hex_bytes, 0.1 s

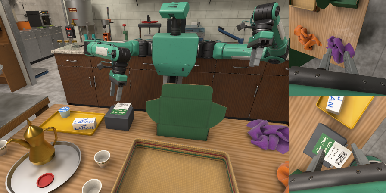R -158 390 746, -21 96 -17, -54 3 84, 66. L 469 216 696, -16 93 -34, 18 37 91, 30. Base. Camera 529, -1 47 88, 100 2 0

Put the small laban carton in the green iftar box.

91981C8767BE7EA8D2656800800800800800800B99800800800
